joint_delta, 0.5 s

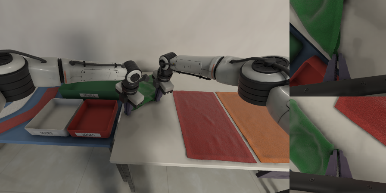R joints 95 5 -116 45 -71 63 -78, 658 -73 836, 20 9 -98, -88 -42 -22, 6. L joints 97 12 -111 74 91 -78 22, 555 89 835, 13 16 -98, -64 -74 -21, 6. Torso joints 315. Base. Head 0 41. Camera 153 0 1293, 75 0 -66, 0 -100 0

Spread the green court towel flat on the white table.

R504515496533485464521495 L502492489504481499514495 B500500500
